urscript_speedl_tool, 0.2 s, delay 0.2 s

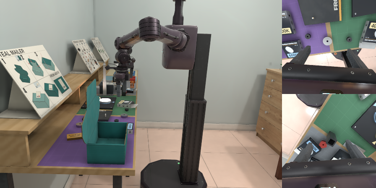R -103 350 1687, 0 100 0, -72 0 -69, 89. L -102 351 1249, 0 100 0, 24 0 97, 98. Base. Camera 504, 1 28 96, 100 -3 0

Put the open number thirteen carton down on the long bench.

halt
